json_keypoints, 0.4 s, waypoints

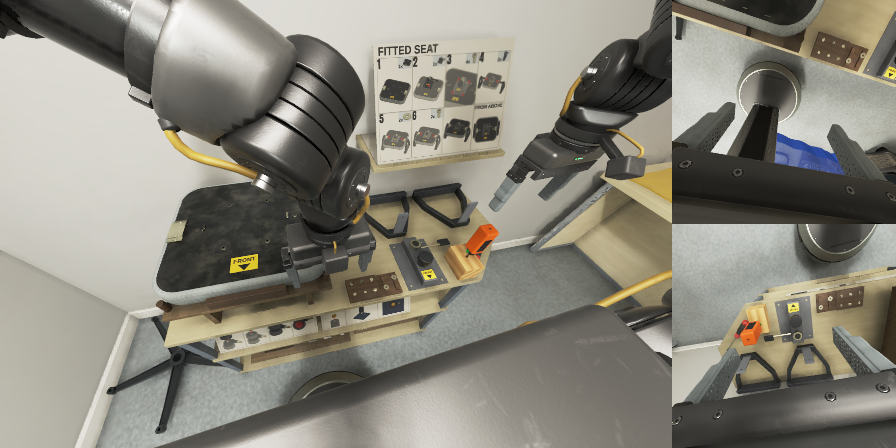R 334 -457 452, 1 0 -100, 0 100 0, 110. L 304 -59 400, 1 0 -100, 0 -100 0, 110. Base. Head -15 50. Camera 116 -19 755, 63 -17 -76, -26 -97 0
{"right": {"points": [333.0, -456.6, 572.0, 333.9, -521.6, 452.0, 333.9, -391.6, 452.0]}, "left": {"points": [303.4, -58.7, 520.3, 304.2, -123.7, 400.4, 304.1, 6.3, 400.3]}, "base": [0.0, 0.0, 0.000], "head": [-0.262, 0.872]}

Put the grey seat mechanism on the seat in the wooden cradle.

{"right": {"points": [343.4, -458.0, 568.9, 343.1, -522.9, 448.9, 343.1, -392.9, 449.0]}, "left": {"points": [313.9, -60.4, 517.9, 313.5, -125.3, 397.8, 313.3, 4.7, 397.9]}, "base": [49.9, 0.0, 0.000]}
